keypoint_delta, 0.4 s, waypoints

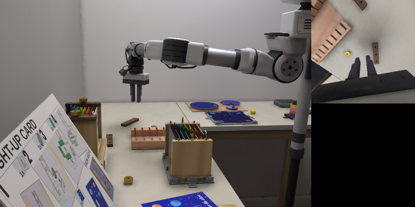R -86 317 1373, 0 100 0, -91 0 41, 18. Base. Camera 454, 0 24 97, 100 -1 0

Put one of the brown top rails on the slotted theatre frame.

R467554565498501499500500504 B500500500
